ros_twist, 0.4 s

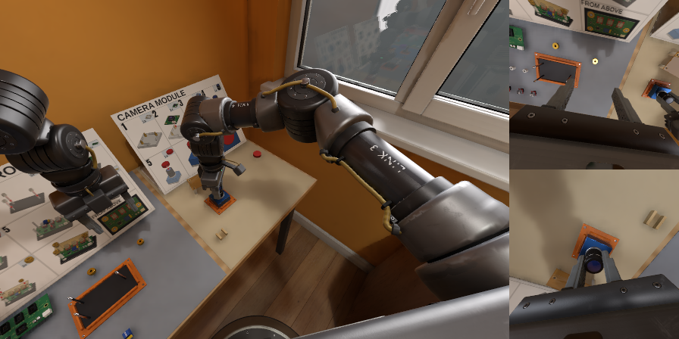R 552 29 56, 0 0 -100, -96 28 0, 29. L 429 260 172, 0 0 -100, 60 -80 0, 70. Base. Camera 129 -14 591, 68 -13 -73, -18 -98 0

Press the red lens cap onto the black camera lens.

right_twist: {linear: {x: 0.000, y: 0.000, z: 0.000}, angular: {x: 0.00, y: 0.00, z: -1.40}}
right_gripper: {position: 0.024}
left_twist: {linear: {x: 0.000, y: 0.000, z: 0.000}, angular: {x: 0.00, y: 0.00, z: 0.00}}
left_gripper: {position: 0.070}
cmd_vel: {linear: {x: 0.000, y: 0.000}, angular: {z: 0.000}}
